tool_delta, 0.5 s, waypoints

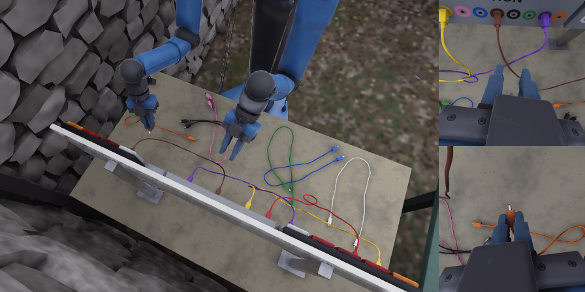R -306 871 442, 1 93 -37, -100 4 8, 11. L -12 746 279, -39 74 -54, -81 0 58, 26. Base. Camera 1042, -5 93 37, 100 5 0

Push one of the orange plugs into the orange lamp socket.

R605541433480516532489 L500500500 B500500500
